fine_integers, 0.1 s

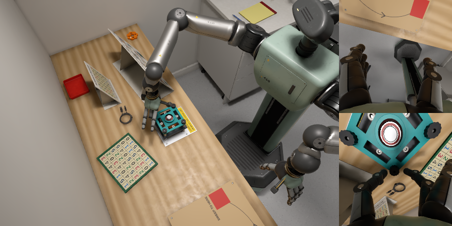R 582 -331 124, 4 3 -100, 81 58 5, 36, tips 0 -28 145, 23 103 129, 0 26 147, -23 103 129. L 439 281 278, 0 0 -100, 0 -100 0, 126, tips 0 76 145, 23 -74 147, 0 -74 147, -23 -74 147. Base. Camera 888 263 1222, -29 -43 -86, -80 61 -4
58166,-33127,12448,14257,27764,710,3615,0,-2783,14476,2303,10303,12882,0,2602,14667,-2303,10303,12882,43914,28142,27772,31384,-8,2,12610,0,7574,14486,2303,-7408,14653,0,-7408,14653,-2303,-7408,14653,0,0,0

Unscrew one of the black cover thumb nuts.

58273,-33241,12317,20766,23157,596,3640,0,-2804,14468,2303,10294,12891,0,2621,14628,-2303,10295,12890,43953,28134,27772,31388,-9,-1,12610,0,7575,14485,2303,-7408,14653,0,-7408,14653,-2303,-7408,14653,0,0,-1
